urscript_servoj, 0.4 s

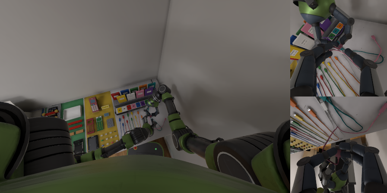R joints -14 9 79 54 -104 127, 369 -31 120, -63 8 -78, -6 -100 -5, 5, tips 0 -12 130, 12 9 131, -12 11 131. L joints -59 -28 116 -2 -47 91, 334 -20 147, 82 -9 -56, -43 -75 -50, 30, tips 0 24 145, 12 -22 147, -12 -23 147. Torso joints 816. Base. Head 3 62. Camera 97 3 953, 47 2 -88, 5 -100 0
servoj([-0.2375, 0.1518, 1.3777, 0.9356, -1.8097, 2.2155]) # right
rq_move(245) # right
set_thumb([0.000, -0.012, 0.130]) # right
set_index([0.012, 0.009, 0.131]) # right
set_middle([-0.012, 0.011, 0.131]) # right
servoj([-1.0382, -0.4936, 2.0259, -0.0386, -0.8189, 1.5930]) # left
rq_move(195) # left
set_thumb([0.000, 0.024, 0.145]) # left
set_index([0.012, -0.022, 0.147]) # left
set_middle([-0.012, -0.023, 0.147]) # left
set_torso([0.816])
set_base([0.000, 0.000, 0.0000])
set_head([0.0486, 1.0798])

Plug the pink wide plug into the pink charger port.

rq_move(255) # right
set_thumb([0.000, -0.007, 0.128]) # right
set_index([0.012, 0.006, 0.130]) # right
set_middle([-0.012, 0.007, 0.130]) # right
servoj([-1.0012, -0.4648, 1.9665, -0.0066, -0.7872, 1.5428]) # left
rq_move(204) # left
set_thumb([0.000, 0.020, 0.145]) # left
set_index([0.012, -0.018, 0.147]) # left
set_middle([-0.012, -0.019, 0.147]) # left
set_head([0.0476, 1.0794])
